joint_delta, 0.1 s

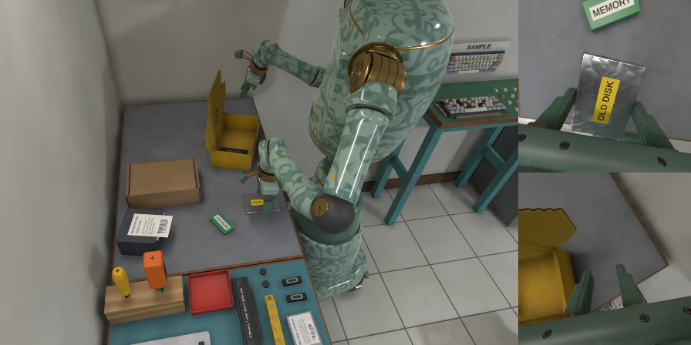R joints 0 3 -5 118 32 -112 40, 406 -247 135, 40 -10 -91, 0 -99 11, 32. L joints 17 56 -60 124 63 -96 108, 263 252 78, 7 2 -100, 28 -96 0, 78. Torso joints 460. Base. Camera 229 1007 990, 5 -69 -72, -99 -13 6

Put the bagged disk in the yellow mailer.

R500500500499500500500500 L544495505556582403560496
